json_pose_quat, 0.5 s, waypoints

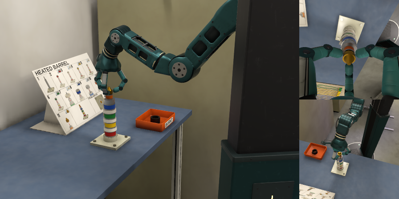R 393 424 208, 0 0 -100, -73 -68 0, 30, tips 0 -24 136, 20 12 136, -20 12 136. Base. Camera -1011 436 652, 94 -11 -32, -12 -99 0
{"arm": {"position": [0.393, 0.424, 0.208], "rotation": [0.002, 0.917, -0.399, 0.000], "gripper": 0.030, "thumb": [0.000, -0.024, 0.136], "index": [0.020, 0.012, 0.136], "middle": [-0.020, 0.012, 0.136]}, "base": [0.000, 0.000, 0.000]}

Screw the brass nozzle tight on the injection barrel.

{"arm": {"position": [0.393, 0.423, 0.208], "rotation": [0.001, 0.915, -0.404, -0.003], "gripper": 0.021, "thumb": [0.000, -0.018, 0.136], "index": [0.016, 0.010, 0.136], "middle": [-0.016, 0.010, 0.136]}}
